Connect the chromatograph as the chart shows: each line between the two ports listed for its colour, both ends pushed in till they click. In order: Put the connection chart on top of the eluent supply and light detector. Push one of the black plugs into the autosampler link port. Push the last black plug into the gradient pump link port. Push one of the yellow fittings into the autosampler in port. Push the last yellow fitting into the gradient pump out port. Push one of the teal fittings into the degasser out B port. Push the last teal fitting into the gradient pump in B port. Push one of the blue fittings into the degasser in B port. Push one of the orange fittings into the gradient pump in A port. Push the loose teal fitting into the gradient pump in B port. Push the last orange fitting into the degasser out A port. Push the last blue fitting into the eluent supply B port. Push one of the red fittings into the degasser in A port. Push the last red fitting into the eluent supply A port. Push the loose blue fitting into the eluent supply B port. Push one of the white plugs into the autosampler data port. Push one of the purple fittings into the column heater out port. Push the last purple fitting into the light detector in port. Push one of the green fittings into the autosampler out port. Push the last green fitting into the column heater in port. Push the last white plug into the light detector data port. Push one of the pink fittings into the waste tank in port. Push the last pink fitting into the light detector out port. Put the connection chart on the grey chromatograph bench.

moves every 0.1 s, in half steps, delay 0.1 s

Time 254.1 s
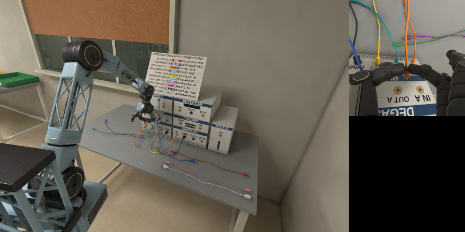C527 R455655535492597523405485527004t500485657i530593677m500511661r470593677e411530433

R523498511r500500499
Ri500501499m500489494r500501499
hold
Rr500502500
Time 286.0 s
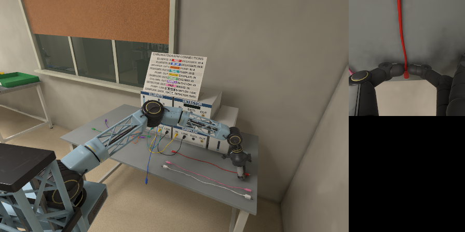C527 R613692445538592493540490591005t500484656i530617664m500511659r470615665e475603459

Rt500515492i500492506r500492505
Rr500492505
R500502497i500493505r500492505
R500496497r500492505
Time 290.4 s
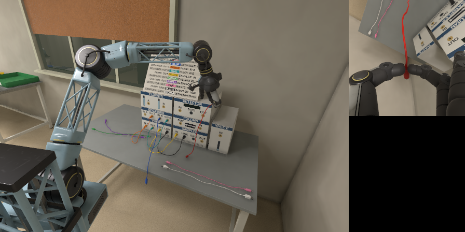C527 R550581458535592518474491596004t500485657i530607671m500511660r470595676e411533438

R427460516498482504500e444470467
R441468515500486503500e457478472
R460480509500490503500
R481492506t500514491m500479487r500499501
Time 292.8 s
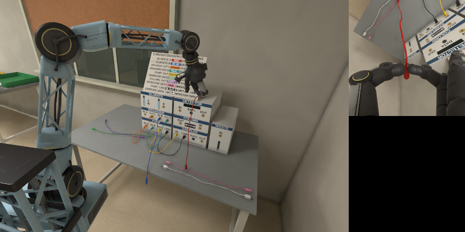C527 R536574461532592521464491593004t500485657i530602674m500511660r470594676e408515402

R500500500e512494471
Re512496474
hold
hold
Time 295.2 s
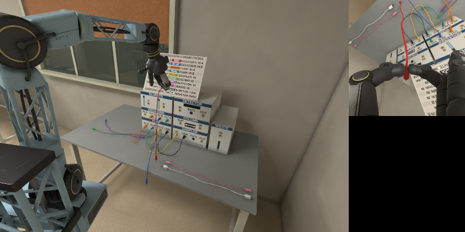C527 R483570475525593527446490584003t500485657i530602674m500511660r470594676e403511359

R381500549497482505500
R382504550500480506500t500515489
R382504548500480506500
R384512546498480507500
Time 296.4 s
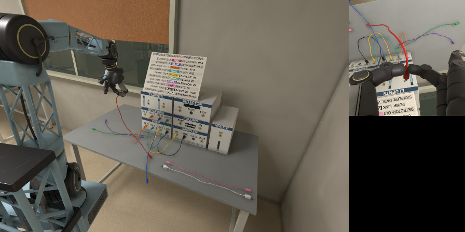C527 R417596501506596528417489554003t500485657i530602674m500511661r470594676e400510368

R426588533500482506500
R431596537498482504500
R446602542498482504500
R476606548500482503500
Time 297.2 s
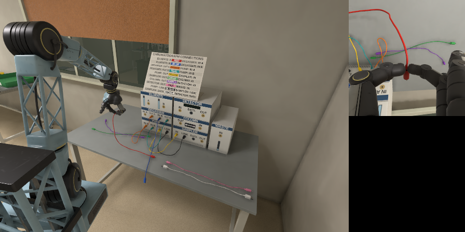C527 R409637519496597525406487533003t500485657i530602674m500511661r470594676e392515403

R602568549500490503500
R600562556501492502500
R595552563
R586540565502498499500
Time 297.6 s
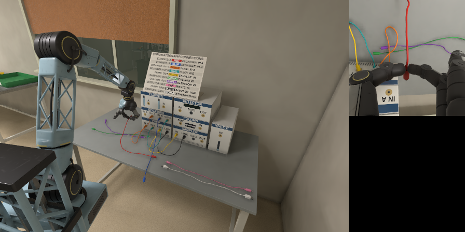C527 R429650531493597524405486527003t500485657i530602674m500511661r470594676e398523423

R574528563
R556520552
R543512540
R527508524
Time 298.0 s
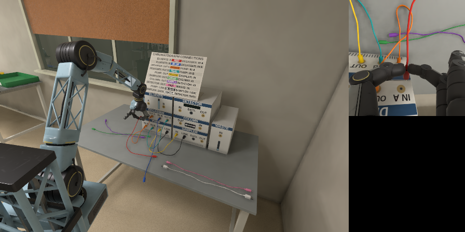C527 R441655542493597524404487526003t500485657i530602674m500511661r470594676e403530435

Rt500512492m500483490r500498501
Rt500508494i500503498m500488494r500496502
Rt500507495i500504498m500491495r500497501
Rr500499500
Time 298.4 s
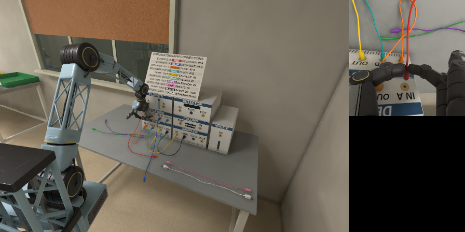C527 R442655543493597524405487527003t500485657i530602674m500511661r470591678e404531436

Ri500505497r500502499
R502496506
R509492519497500503500
R512492526495498504500
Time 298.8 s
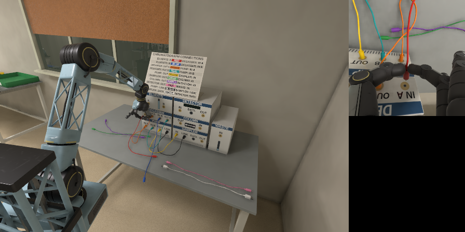C527 R443654545493597524405486527003t500485657i530607671m500511661r470593677e405532438

R511498525
R507502517
R503502513t500507497m500487493r500501499
R502502511
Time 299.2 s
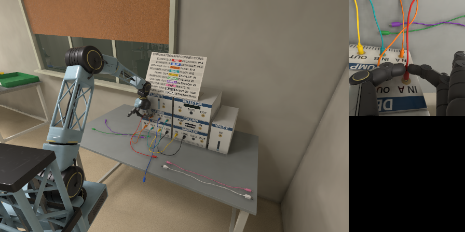C527 R445654549491597522405486526003t500485657i530607671m500511661r470593677e406535441

R498500510t500508496m500486492
R494496508t500510495m500483490r500501500
R492496509t500512493i500501499m500481488
Rt500513492m500479486
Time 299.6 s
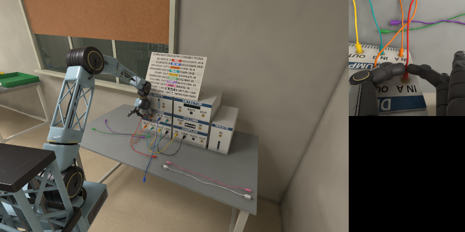C527 R444654550491597522405486526003t500484658i530607671m500510661r470595676e406535442

R497498508t500515491m500477484
Rt500517490m500475482
hold
hold
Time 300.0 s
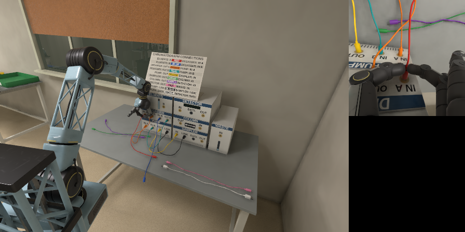C527 R444654551491597522405486527003t500485658i530604673m500510661r470595676e406535442

Ri500504497
hold
hold
R497496505
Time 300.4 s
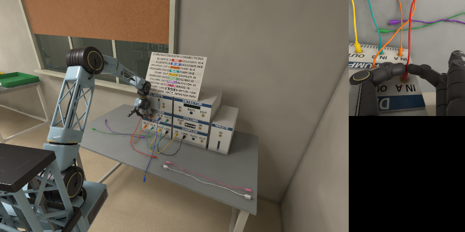C527 R444654551491597522405486527003t500485658i530602674m500510661r470595676e406535442

R497494505
hold
R499496508
R501496513t500517489m500474481
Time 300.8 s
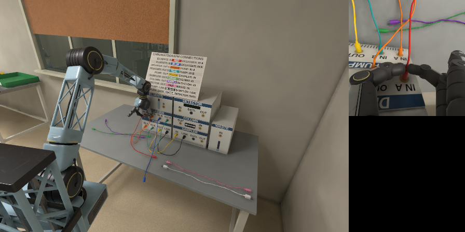C527 R444654551491597522405486527002t500485658i530602674m500510661r470595676e406535442

R502496514
R502496514
R501498513
R502498514
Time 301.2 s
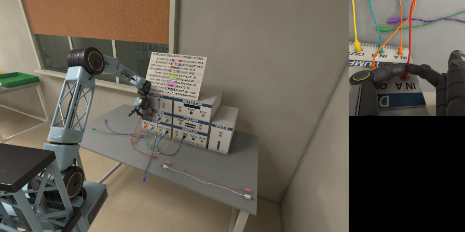C527 R444654552491597522405486527003t500485658i530602674m500510661r470595676e406536443

hold
hold
hold
hold
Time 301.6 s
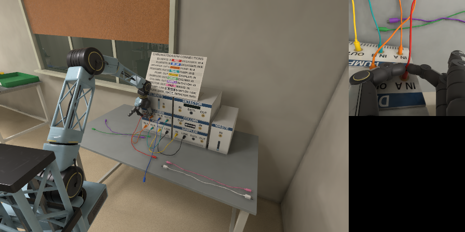C527 R444654552491597522405486527003t500485658i530602674m500510661r470595676e406536443

hold
hold
R501498507t500516490i500510494m500475483r500502499
R501498504t500508494i500508495m500487490r500513493
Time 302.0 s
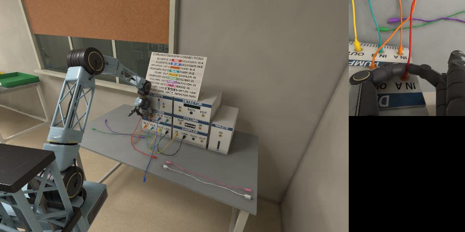C527 R444654552491597522405486527003t500485658i530603673m500510661r470595676e406536443

R501498502t500498498i500515490m500502497r500517491
Rt500494500i500518486m500509499r500522486
Rt500493501m500510500r500518487
R498498501500500500500t500494501r500513490
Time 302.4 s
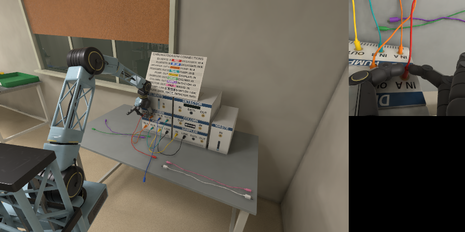C527 R445654552491597522405486526014t500481658i530621661m500517660r470618662e406536443

R496494495t500497500i500504496m500503500
R496486490t500499500m500499500
R493474480i500502498m500499500
R490468474i500504496
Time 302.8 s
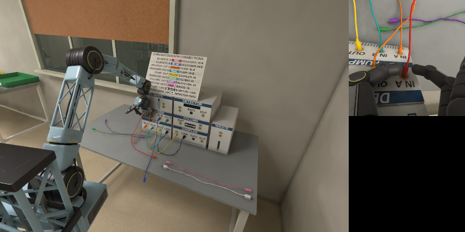C527 R444651550492597523405486526019t500478658i530621660m500519660r470625657e406534440

R505476469502502499500t500501500e491478471
R528486465504502499500e501480470
R550490456507504499500i500503497
R564490452510506496500
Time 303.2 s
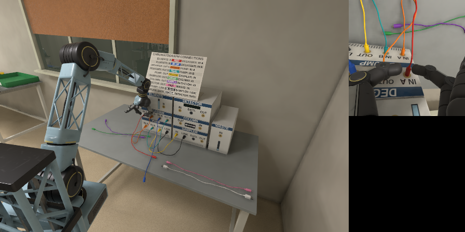C527 R449647543493596526405486527018t500479658i530622660m500519660r470625657e406529433

R571494454510506496500
R576502462510506496500i500503497
R575508474510504496500
R566508485509504498500
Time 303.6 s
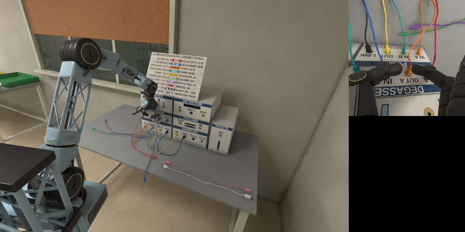C527 R464647535496594534406486530018t500479658i530621660m500519660r470625657e412526427

R552508489506504498500i500503497
R536508492504502499500
R517504495
R509500498i500503497
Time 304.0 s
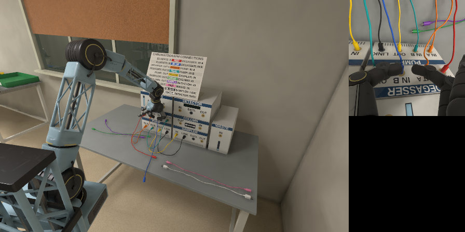C527 R472648533497593537406485531018t500479658i530620661m500519660r470625657e416527426

hold
Ri500503497
R500502503i500503497e491502505
R505514512500502497500i500503497
R511526522i500503497
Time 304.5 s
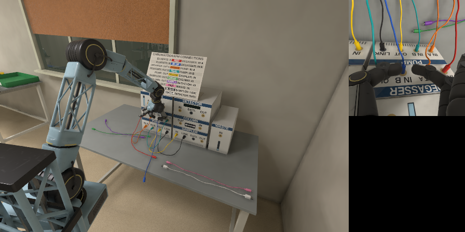C527 R473649534498593537406485531018t500479658i530617663m500519660r470625657e415528428

R514530519
R511526512i500505496
R504514505i500506495
hold
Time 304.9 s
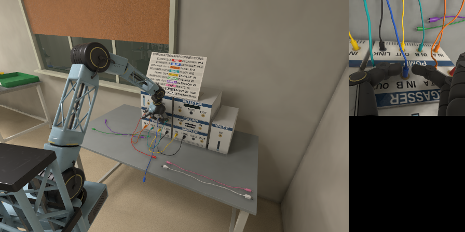C527 R475654537499593537406486532018t500479658i530617664m500519660r470625657e417531432

Ri500505496
Rt500499500i500505496
Rt500501500i500505495m500498500
Rt500504500i500503497m500495500
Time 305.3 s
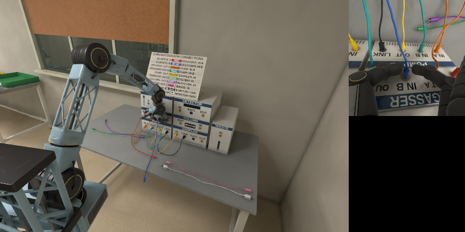C527 R475654537499593537406486532017t500479658i530622659m500519660r470625657e417530432

hold
Rt500504500m500495500
Rt500504500m500495500
Rm500495500
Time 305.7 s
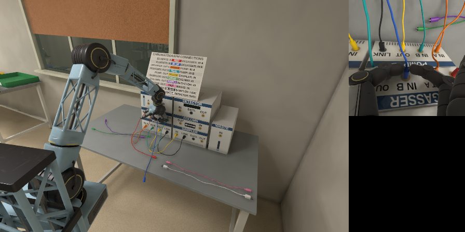C527 R475655537499593537406486532008t500483658i530621660m500514660r470625657e417530432

Rt500504500m500495500
Rt500504500m500499500
Rt500504497i500502498m500492495r500498501
Rt500510494i500499501m500483490r500495504
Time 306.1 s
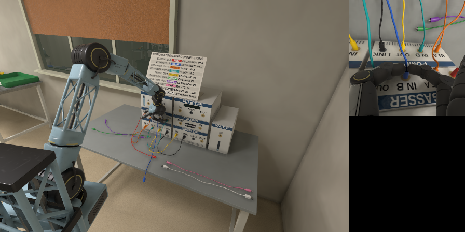C527 R475654537499593537406486532003t500486658i530621660m500512661r470625657e417530432

Rt500514490i500495504m500475483r500493506
Ri500493505r500492506
Rt500515490i500492506m500475482r500492506
R500500503t500516489i500492505m500474481r500492506
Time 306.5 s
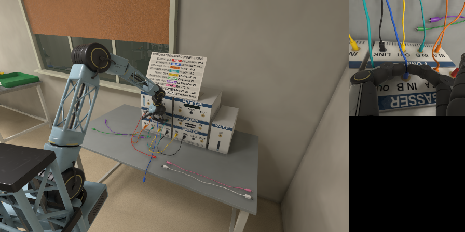C527 R475655537499593537406486532001t500486658i530614666m500510661r470616664e417531432

R501500507i500492505r500492505
R501498510i500493504r500492505
R502498511i500492504r500492505
R503496513i500493504r500492505
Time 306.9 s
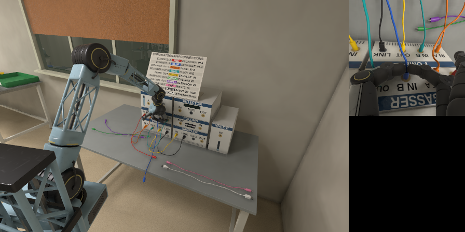C527 R475655537499593536406486532001t500486658i530605671m500510661r470606670e418531433

R503496516i500493503r500492504
Rt500516490i500494503r500495502
R505496514
R503496516i500497501r500495502
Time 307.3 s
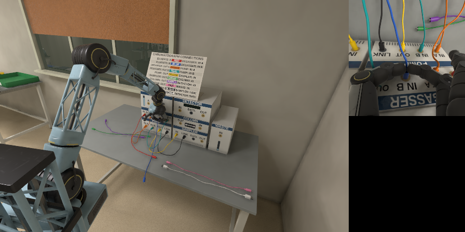C527 R475655537499593536406486532001t500486658i530596676m500510661r470599674e418531433

hold
hold
hold
hold
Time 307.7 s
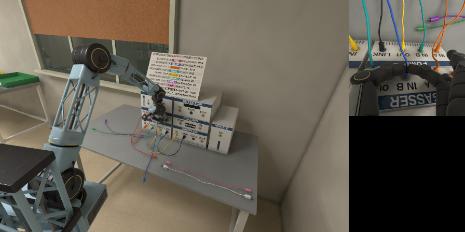C527 R475655537499593536406486532001t500486658i530594676m500510661r470597675e418531433

R502498509t500514491i500503499m500476484r500501500
R500498503t500506495i500514493m500489491r500506497
Rt500496500i500522487m500503498r500515491
R500500503t500492501i500518489m500509500r500523485
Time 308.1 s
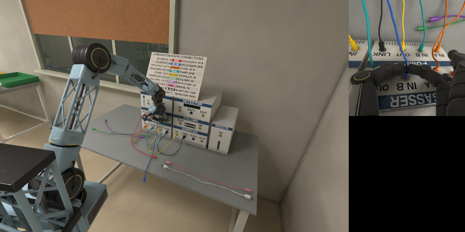C527 R475655537499593537406486532002t500486658i530603672m500510660r470600674e418531432

Rt500492501i500516489m500510500r500520487
R500500500t500493501i500511491m500508501r500513490
R498492494t500497500i500507494m500503500
R496484490r500503497
